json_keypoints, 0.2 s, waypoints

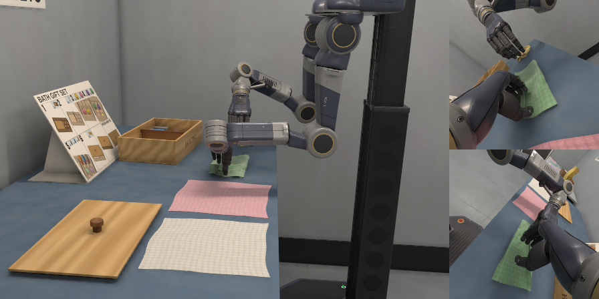R 340 -53 103, -5 1 -100, -1 100 1, 36, tips 15 21 124, 21 72 125, 4 72 126, -13 73 122, -28 75 109. L 391 89 26, 0 -37 -93, 0 93 -37, 36, tips 15 -21 125, 21 -72 125, 4 -72 125, -13 -73 122, -27 -75 109. Base. Camera 262 1563 475, 9 -96 -26, -100 -10 2
{"right": {"points": [346.3, -54.4, 222.4, 339.9, -81.0, 102.3, 339.6, -25.3, 102.9], "thumb": [15.0, 21.4, 124.5], "index": [21.0, 72.1, 125.2], "middle": [4.4, 72.1, 125.6], "ring": [-12.7, 72.6, 122.1], "little": [-27.8, 74.9, 109.4]}, "left": {"points": [391.3, 133.8, 137.9, 391.0, 115.6, 16.1, 391.1, 63.4, 36.8], "thumb": [14.9, -21.2, 124.6], "index": [20.9, -72.2, 125.3], "middle": [4.0, -72.4, 125.2], "ring": [-12.6, -73.1, 121.8], "little": [-27.4, -74.7, 108.9]}, "base": [0.0, 0.0, 0.000]}

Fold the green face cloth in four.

{"right": {"points": [345.8, -55.4, 222.4, 340.1, -80.7, 102.0, 339.7, -25.6, 103.0], "thumb": [15.1, 21.5, 124.5], "little": [-27.0, 74.6, 109.4]}, "left": {"points": [401.7, 131.8, 139.0, 401.5, 114.9, 16.9, 401.7, 62.6, 36.9], "thumb": [15.0, -20.9, 124.6], "index": [20.8, -72.3, 125.3], "middle": [4.1, -72.5, 125.2], "little": [-27.5, -74.4, 108.9]}, "base": [0.0, -0.2, 0.000]}
